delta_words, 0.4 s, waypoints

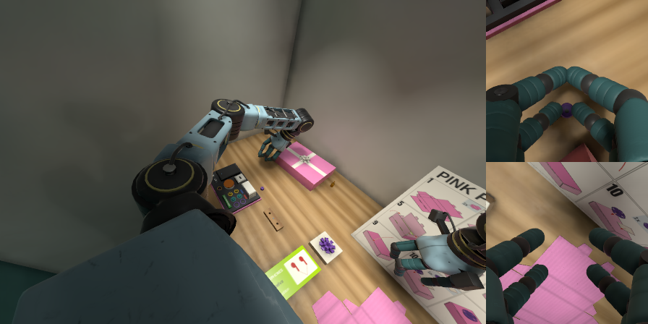R 394 448 85, 0 100 0, 94 0 -33, 36, tips 19 -26 131, 19 26 131, -19 26 131, -19 -26 131. L 93 510 529, -56 83 1, 1 -1 100, 0, tips 19 6 131, 19 -6 131, -19 -12 131, -19 12 131. Base. Head 60 46. Camera 564, 0 72 69, 100 0 0

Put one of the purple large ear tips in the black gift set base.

R left 1 tipaway 0 close 1t500501500i500500500m500500500r500500500 L left 52 up 50 near 89 tipaway 0 open 1t500497499i500504498m500507498r500493498 B500500500 E499500
